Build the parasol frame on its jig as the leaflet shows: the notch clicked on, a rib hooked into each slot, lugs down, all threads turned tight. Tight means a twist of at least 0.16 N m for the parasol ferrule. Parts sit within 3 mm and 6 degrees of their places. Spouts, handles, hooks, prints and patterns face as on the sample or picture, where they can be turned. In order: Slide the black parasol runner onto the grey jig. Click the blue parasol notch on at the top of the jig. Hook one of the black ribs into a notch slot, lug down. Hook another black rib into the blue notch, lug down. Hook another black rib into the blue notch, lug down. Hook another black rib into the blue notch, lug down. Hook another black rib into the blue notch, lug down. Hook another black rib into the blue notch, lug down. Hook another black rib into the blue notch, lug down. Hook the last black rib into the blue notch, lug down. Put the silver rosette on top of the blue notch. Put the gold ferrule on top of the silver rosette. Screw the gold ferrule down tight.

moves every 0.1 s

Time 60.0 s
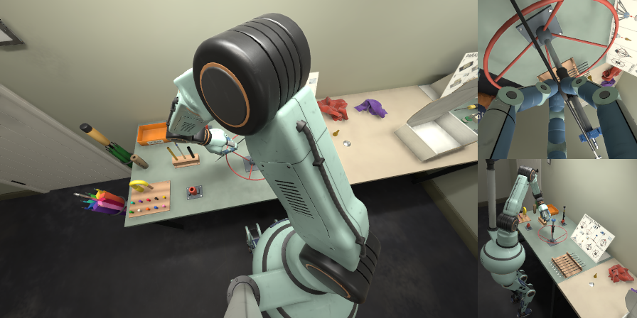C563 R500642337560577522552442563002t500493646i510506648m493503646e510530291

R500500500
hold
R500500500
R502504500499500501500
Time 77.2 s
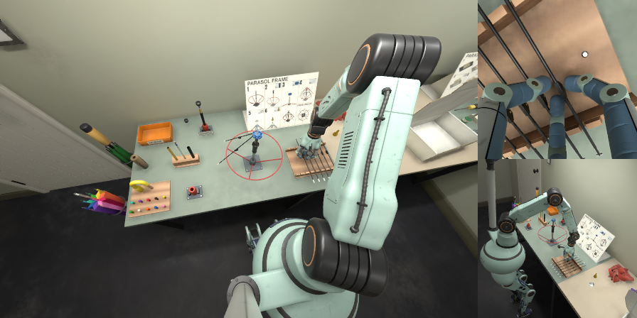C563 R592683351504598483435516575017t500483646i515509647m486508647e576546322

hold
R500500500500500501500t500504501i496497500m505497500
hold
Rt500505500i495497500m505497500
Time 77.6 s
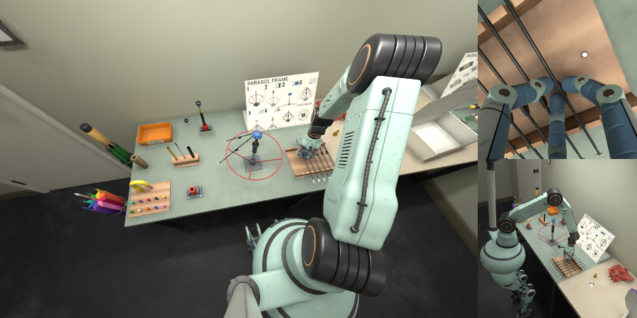C563 R592683351503598483435515575010t500487647i512507647m489506647e576546322

Rt500506500i495497500m506497500
Rt500506499i499500499m506497499
Rt500502498i496498497m504498497
Rt500504497i491495495m507496495
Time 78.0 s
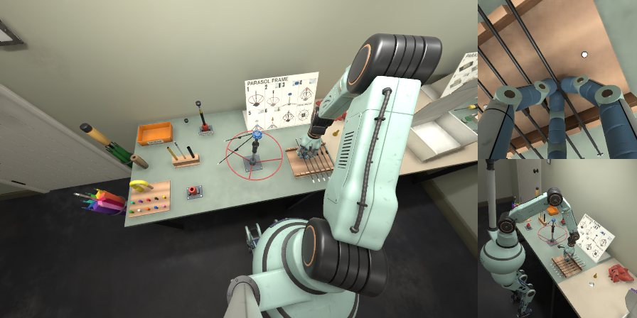C563 R592683351503598483435515575005t500490646i511506647m492504647e576546322

Rt500506495i487492492m510495493
Rt500507496i488493493
Rm510497495
hold
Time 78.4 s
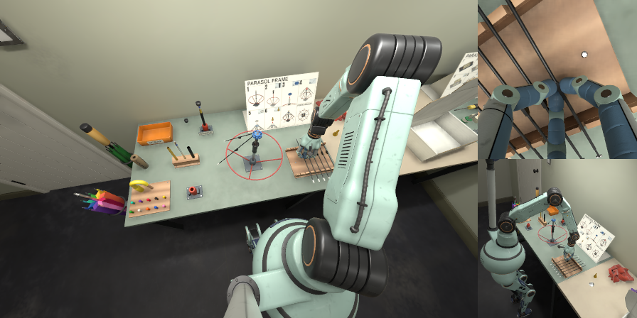C563 R592683351503598483435515575002t500491645i510505646m493502646e576546322

hold
R500493500m509498495
R500485501
R499474503500502499500
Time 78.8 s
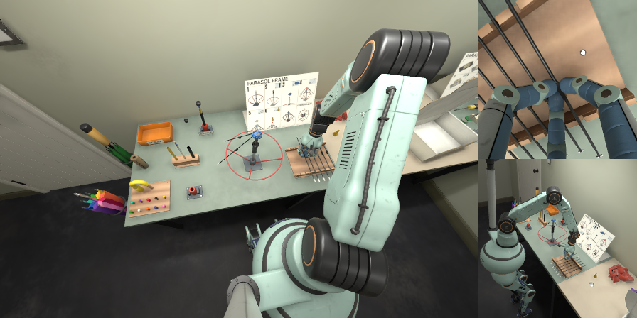C563 R592679351503598483435515575002t500491645i510505646m493503645e576544321

R497464506500505499500
R491456512498514497500
R484453517497524495500
R479462520496530494500
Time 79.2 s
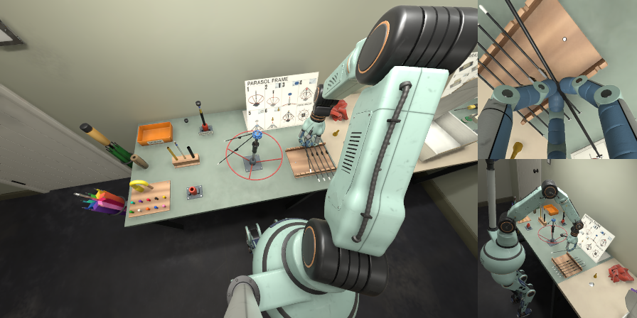C563 R587660357503598479459520589002t500491645i510505646m493503645e571535314

R476473522496533493500
R475483521495534492500
R474487520495534491500
R473489519496533489500i489492494m509499496
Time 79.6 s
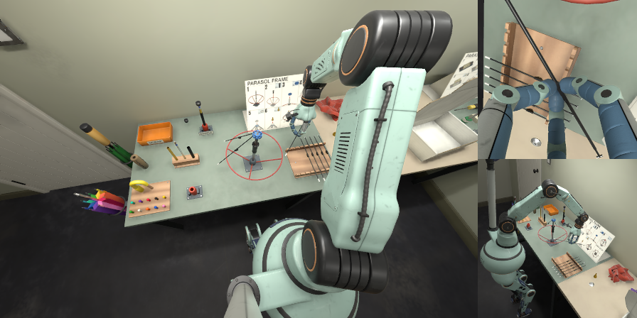C563 R576652365503596471510529595002t500491645i510505646m493503645e565536317

R472490517496533489500
R471490516497533488500
R471490515497532487500i488494493m510496494
R470489513497532486500
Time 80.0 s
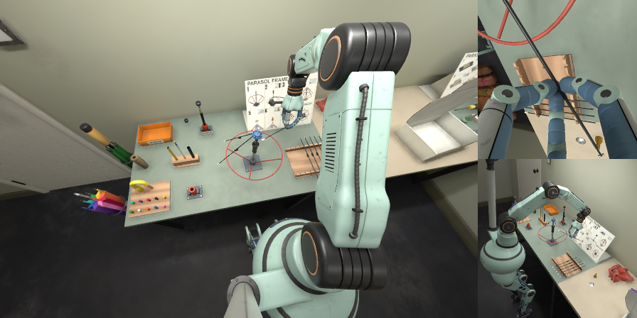C563 R563647372505593464559526576002t500491645i510505646m493503645e559542321

R469488511497532485500
R469487510497531485500
R469487509498531484500
R469487507498531483500
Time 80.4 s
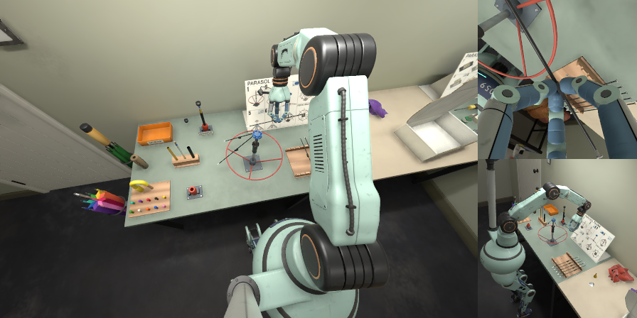C563 R549641376508590457592510538002t500491645i510505646m493502645e551547324

R469487505498530483500
R468486503499530482500
R468486501499529481500
R468486499500529480500
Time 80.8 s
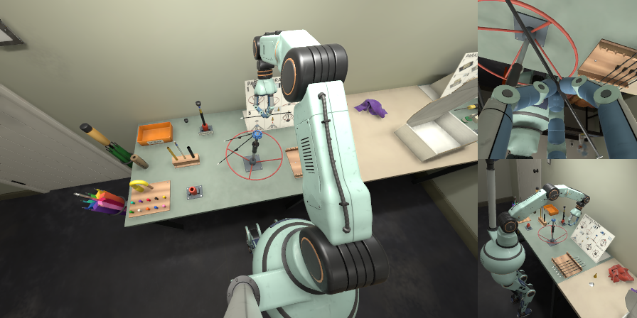C563 R535634377512586451598483494002t500491645i510505646m493502645e544553326

R469489497500528480500
R469492495500528479500
R470499491500527478500
R474511486500523479500
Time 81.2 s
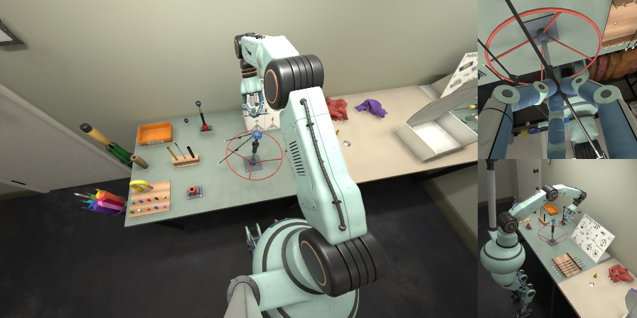C563 R522632373518582445578454457002t500491645i510505646m493502645e535558327

R480522482499519483500
R490524483498512490500
R497521487498505495500
R500512494t500507497i489493494
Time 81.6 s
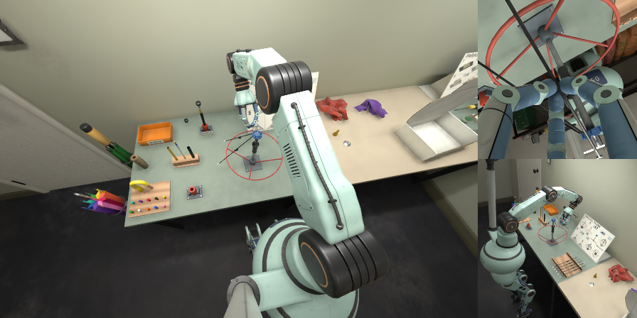C563 R518642366521577440563443448002t500491645i510505646m493502645e531562327

R501504498
hold
hold
R501503500503500501500
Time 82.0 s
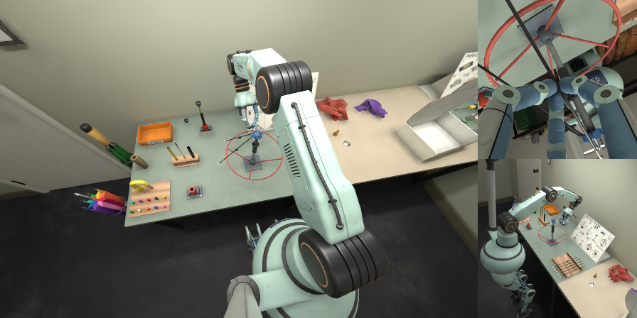C563 R518642366521578441564443447002t500491646i510505647m493502645e531562327

R502507499505500502500
R502507497
R501506496
R500505496501500500500
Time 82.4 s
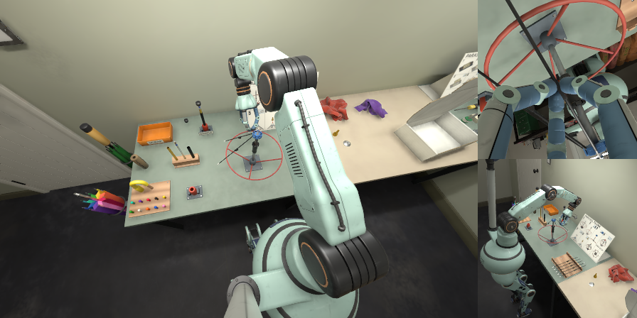C563 R518645365519580444564446445002t500491646i510505647m493502645e532559326

R500505497
R501506499
R500506501
R500503501
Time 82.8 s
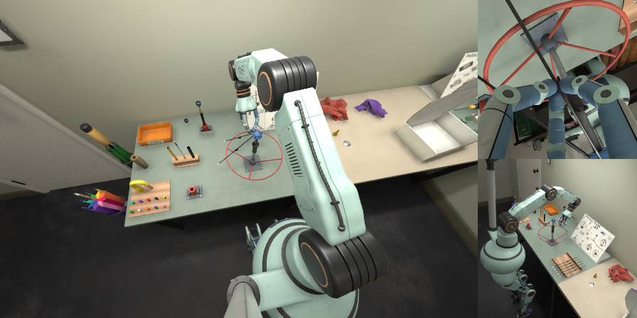C563 R519648365519581444564447445002t500491646i510505647m493502645e532559326

Rm510498495
hold
hold
R500501499499501500500
Rt500505497i492494495m508498496
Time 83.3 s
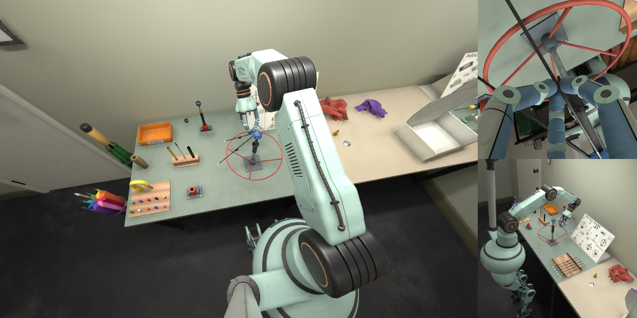C563 R519648364519580444564446445002t500491645i510505647m493503645e532559326

R500501499499500500500t500502499i497498499m503499499
Rt500499500i501501500m499500500
Rt500497500i503502500m497502500
Rt500495500i504502500m496503500
